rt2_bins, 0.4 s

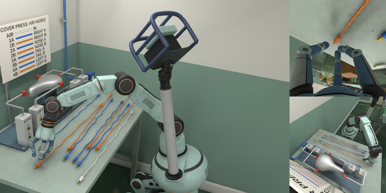R 489 448 57, 5 37 -93, -100 0 -6, 18, tips 0 -34 146, 8 4 147, -8 4 147. Base. Camera -205 1296 919, 23 -87 -44, -95 -30 10

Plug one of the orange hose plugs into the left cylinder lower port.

0 126 128 118 128 128 128 224 128 128 128 128 128 128 128 128 128 128 128 128
